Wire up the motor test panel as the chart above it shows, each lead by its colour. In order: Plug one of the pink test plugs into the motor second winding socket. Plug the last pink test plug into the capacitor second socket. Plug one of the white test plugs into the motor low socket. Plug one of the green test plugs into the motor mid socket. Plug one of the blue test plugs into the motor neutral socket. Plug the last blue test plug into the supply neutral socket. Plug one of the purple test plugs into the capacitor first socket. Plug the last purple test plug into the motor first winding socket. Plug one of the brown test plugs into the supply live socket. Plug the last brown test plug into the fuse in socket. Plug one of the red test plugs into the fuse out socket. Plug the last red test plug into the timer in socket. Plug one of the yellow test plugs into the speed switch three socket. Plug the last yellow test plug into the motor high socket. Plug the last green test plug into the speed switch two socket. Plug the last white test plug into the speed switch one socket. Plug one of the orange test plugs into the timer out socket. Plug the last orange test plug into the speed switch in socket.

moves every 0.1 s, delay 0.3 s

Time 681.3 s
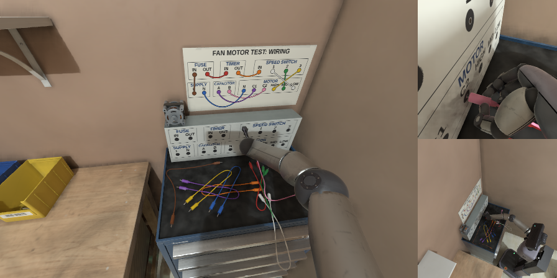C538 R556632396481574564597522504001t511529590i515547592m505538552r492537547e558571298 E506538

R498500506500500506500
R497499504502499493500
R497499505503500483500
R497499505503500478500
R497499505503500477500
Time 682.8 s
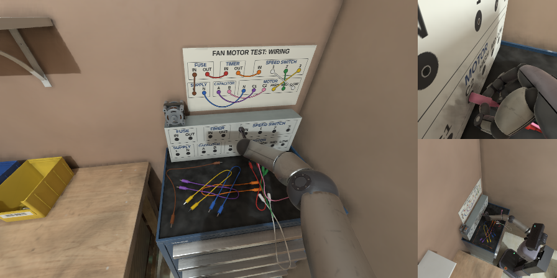C538 R556632397490575566599509504001t511529590i515548592m505538552r492537547e553572299 E506538

R499499495t505509496i502492494m500499504r500498503
R500498493t504499500i500503499m500500506r500499504
R500495492t502496501i499507500m500499508r500498506
R500490491t502495501i499507500m500499506r500498506
R500485490i499505500r500499505
R501483483499499500500i499501500
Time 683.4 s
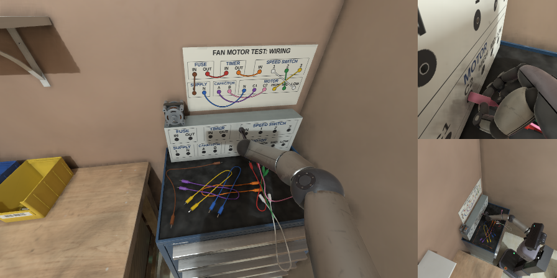C538 R556631395490575566599509504002t513529590i516548592m506537556r492535549e555569297 E506538

R502484475498498499500t499500500
R502487461497497499500t499501500i500499500
R502490450497496498500
R501496442496495498500
R501501438496495497500
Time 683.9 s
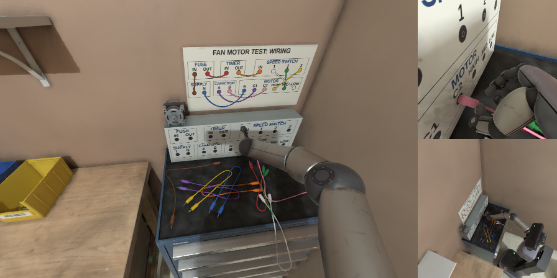C538 R557626390490575565599509505009t515524591i514555592m506536562r492534556e560562295 E506538

R500504436494494497500
R500505436494494496500e527481473
R500504435493494496500
R500503436493494496500
R500502436493493496500
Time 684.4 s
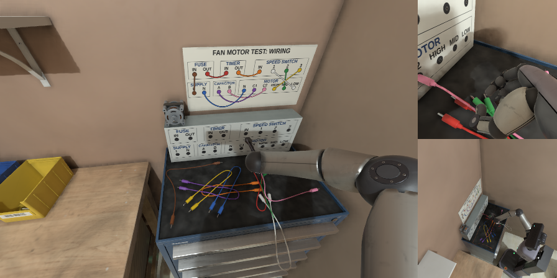C538 R557625367488579561599506512008t514525591i514554592m506536562r492534556e571549285 E506538

R499503437495492496500
R498505440496492497500
R497508447497492498500
R495513464497493498500
R494516481498495498500
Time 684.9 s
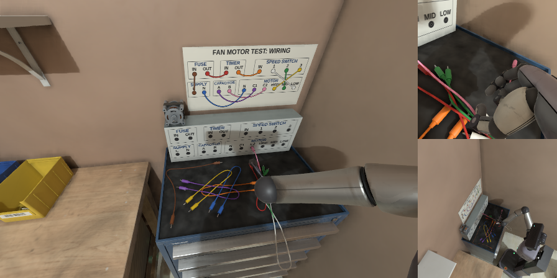C538 R557627338487585552597501522008t514525591i514554592m506536562r492534556e583541271 E506538

R495513493
hold
R498502500499499500500
hold
hold
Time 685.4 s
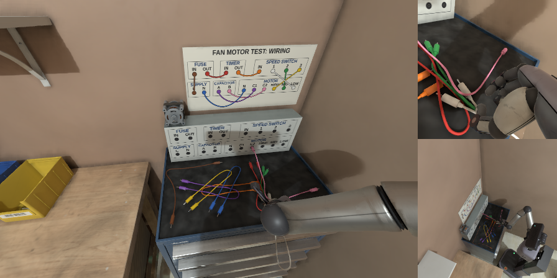C538 R556632326485586548595500530008t514525591i514554592m506536562r492534556e584542271 E506538

hold
R499483500e504493489
R499470499e506486480
R499470499e505486480
Re502492489
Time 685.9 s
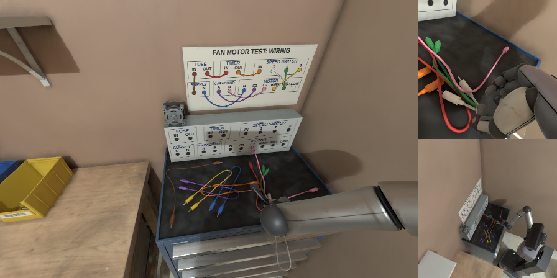C538 R555632326485587548595500531008t514525591i514554592m506536562r492534556e584542271 E506538

hold
hold
hold
hold
hold
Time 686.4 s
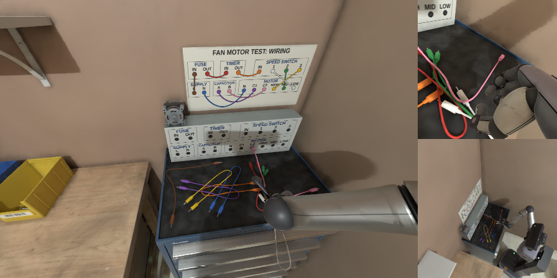C538 R555624326484587548595500531008t514525591i514554592m506536562r492534556e586539265 E506538

hold
hold
R498500501
hold
hold
hold
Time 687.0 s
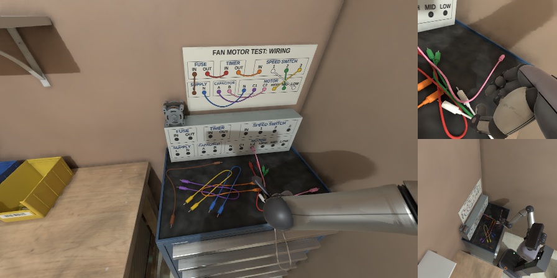C538 R555624326485587548595500531008t514525591i514554592m506536562r492534556e586539265 E506538

B500499501
R499499499 B503491509
B509477524
B515465537
B516461541
B513467535
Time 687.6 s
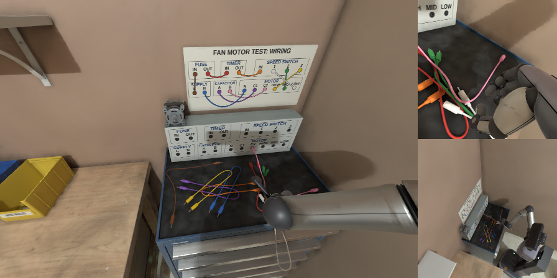C538 R556624327485587548595500531008t514525591i514554592m506536562r492534556e587539266 E506538

B508481521
R493497498
hold
hold
hold
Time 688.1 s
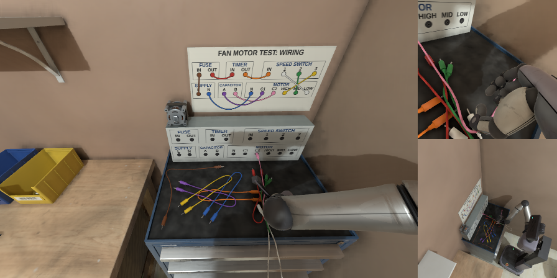C538 R554625326484587547595501531008t514525591i514554592m506536562r492534556e582538265 E506538

hold
hold
hold
hold
hold
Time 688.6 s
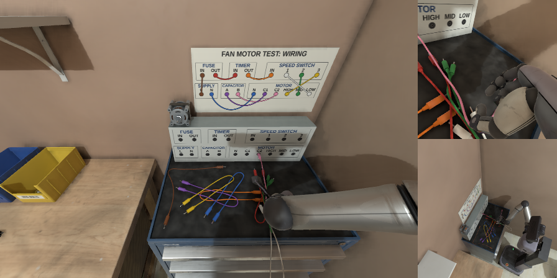C538 R555624326484587548595500531008t514525591i514554592m506536562r492534556e585539265 E506538

hold
R501493501500508500500
R503487502499515500500
R506486503499521499500
R509490503498523499500
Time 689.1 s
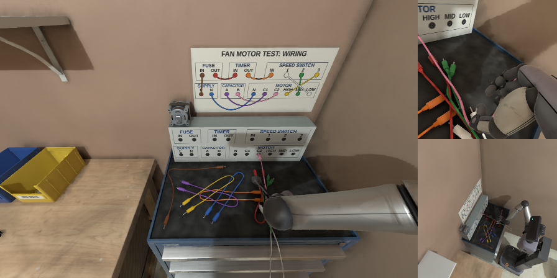C538 R555624326484587548595500531008t514525591i514554592m506536562r492534556e585539265 E506538

R512495504497524500500
R514499505497524500500
R515501505497524500500
R515502505497524500500
R514502504498524500500
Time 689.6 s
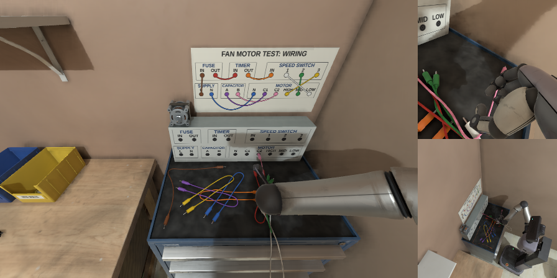C538 R560620328499588548600500500008t514525591i515554592m506536562r492534556e580537269 E506538

R514502503499524500500
R514502502500524500500
R514503501500524500500
R514503500501524500500
R513503499501524499500
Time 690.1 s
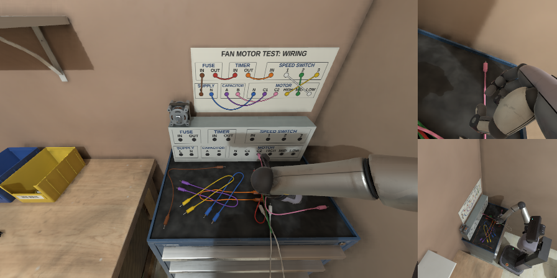C538 R567621329515589542594500466008t514525591i514554592m506536562r492534556e577539275 E506538

R513503499502524499500
R513503499502523499500
R514503499502523498500
R514504498502524498500
R515504498502524497500
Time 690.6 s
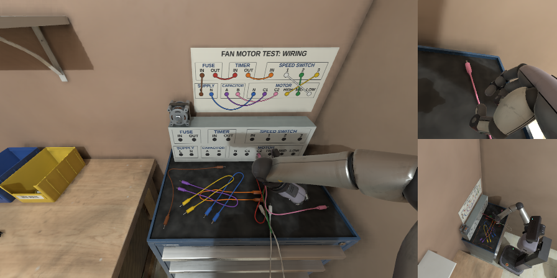C538 R574623329529589536577501436008t514525591i515554592m506536562r492534556e575543279 E506538

R515505499502524497500
R516505499502523497500
R517505499502523496500
R518506499501523496500
R520507499501524496500
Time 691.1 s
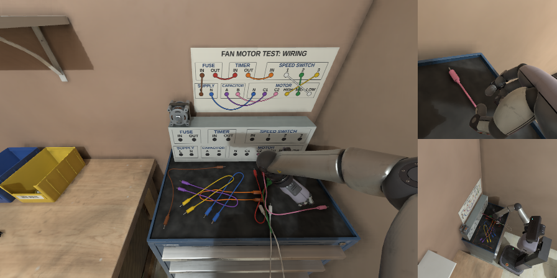C538 R580625328541587527553501415008t514525591i515554592m506536562r492534556e575546282 E506538

R521509499501524496500
R523512499500523496500
R524514499500521497500
R523515500500517498500
R515511500500511498500
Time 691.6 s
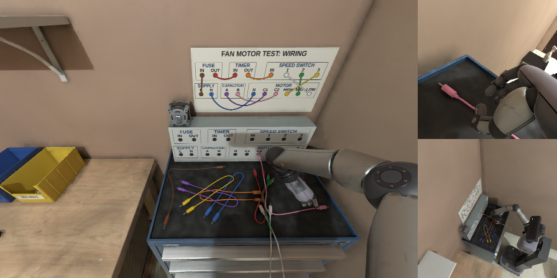C538 R589628328553584512522500402008t514525591i515554592m506536562r492534556e574553285 E506538

R507505499
hold
hold
R499499499501500500500
hold
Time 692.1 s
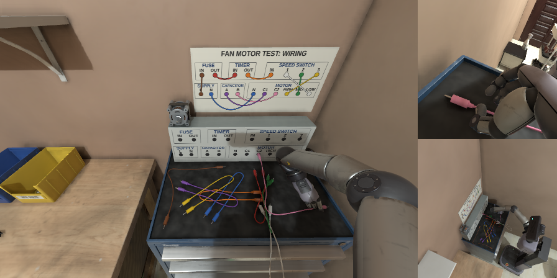C538 R597633327557582499499500400008t514525591i515554592m506536562r492534556e574562288 E506538

hold
R505504498500495500500
R510509496500490500500
R515514494500487500500
R516515494500486500500
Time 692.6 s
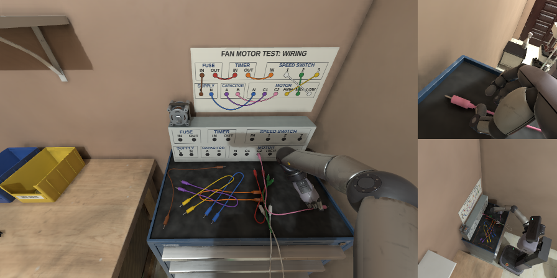C538 R597633327557582500499500400008t514525591i515554592m506536562r492534556e574561288 E506538

R514514496500490500500
R511513498
R508513500
R506512500
R503509500
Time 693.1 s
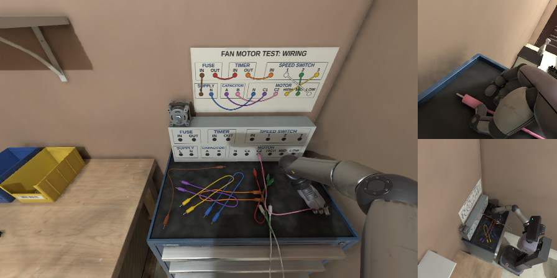C538 R603638326556582508515500401008t514525591i515554592m506536562r492534556e577561286 E506538

hold
Rt500499500
hold
hold
Rt500504500i500495500
